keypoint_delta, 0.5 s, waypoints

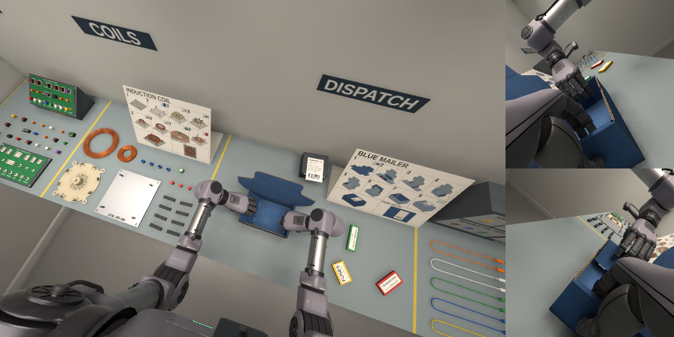R 152 888 69, -9 100 0, -98 -9 19, 3, tips 15 34 124, 21 53 125, 5 52 125, -11 50 121, -29 52 109. L -33 876 135, 28 96 -7, -93 29 24, 32, tips 15 -25 123, 23 -71 124, 5 -74 124, -13 -77 122, -34 -77 109. Base. Camera 1788, 0 93 36, 100 0 0

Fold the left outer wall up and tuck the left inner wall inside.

R499504499494500500503500498t502532486i499482491m500494497r500497499l499500500 L513518495490498501455517511t501486498i500508499m500505500r500508499l502509500 B500500500
